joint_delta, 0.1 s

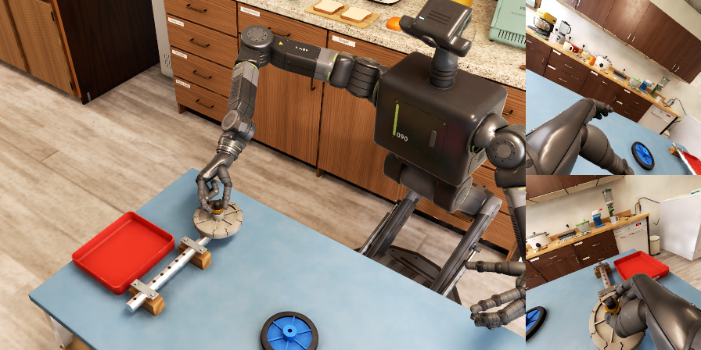R joints 117 63 -122 107 -134 23 -58, 595 -224 959, 33 71 -62, 91 -42 0, 9, tips 15 34 123, 14 71 124, 6 45 62, -10 42 56, -22 42 51. L joints 22 37 37 124 67 -79 61, 465 370 1074, 55 -76 -35, -83 -55 -10, 96, tips 15 12 123, 21 -106 124, 4 -106 125, -13 -107 122, -28 -104 102. Torso joints 222. Base. Camera 1184 543 1899, -52 -54 -66, -72 70 0

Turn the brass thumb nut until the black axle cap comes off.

R504502496482552473438491t508546469i514441461m500500500r500500500l500500500 L501501499500500500501500
